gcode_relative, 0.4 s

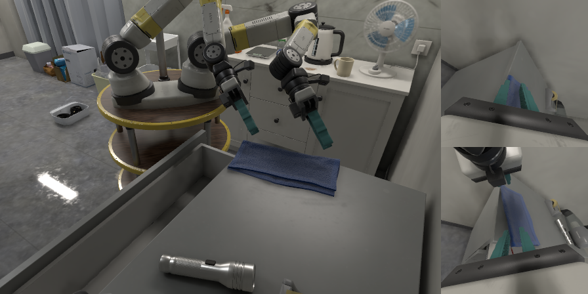R 546 219 230, 82 23 -53, 57 -41 71, 26. L 658 387 230, 82 17 -54, 56 -41 72, 26. Camera 1225 -28 654, -81 18 -56, 22 98 0

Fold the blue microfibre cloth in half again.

T1 G91 G1 X17.2 Y-1.1 Z11.3 A4.4 B4.8 C-10.7 S32.7
T2 G91 G1 X-12.4 Y10.1 Z7.1 A6.7 B-0.4 C-10.1 S30.4
